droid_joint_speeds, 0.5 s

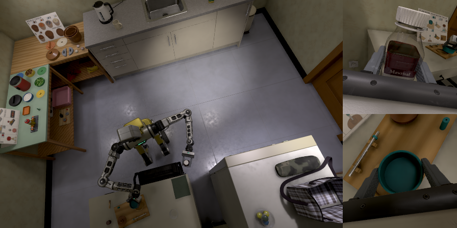R joints 102 45 -108 102 54 -96 -68, 533 -320 62, 41 -58 -71, -82 -58 0, 82. L joints -17 73 12 121 -32 14 -75, 470 265 148, 77 -64 0, -64 -77 0, 55. Torso joints 221. Base. Camera 632 279 1795, -37 5 -93, 46 88 -13

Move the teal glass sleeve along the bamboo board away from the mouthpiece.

[-0.10, -0.20, 0.01, -0.25, -0.02, 0.06, 0.01, 0.35, 0.00, 0.00, 0.00, 0.00, 0.00, 0.00, 0.00, 0.60, 0.000, 0.000, 0.000, 0.000]
